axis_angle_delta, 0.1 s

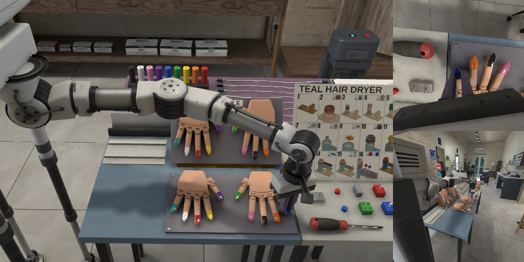R 934 -66 892, 0 -1 -100, -92 -40 0, 12. Base. Camera 722 -694 1665, -6 77 -64, 100 9 2

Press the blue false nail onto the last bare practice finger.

position: 0.0 0.0 -1.6; rotation: 0.32 0.94 -0.09 0.4; gripper: 0.0
